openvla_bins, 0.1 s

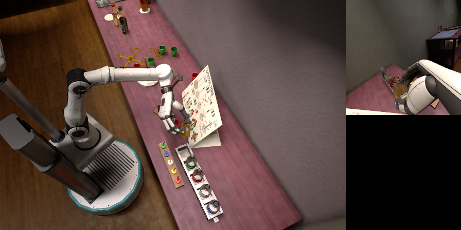R 60 56 1146, 66 69 29, -55 71 -43, 47, tips 21 32 176, 34 100 178, 8 102 178, -14 61 79, -31 59 72. Base. Camera 1235, -1 -53 -85

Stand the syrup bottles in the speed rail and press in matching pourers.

128 145 131 128 132 134 61 128 128 128 128 128 128 128 128 128 128 128 128 128 128 128 128 128 128
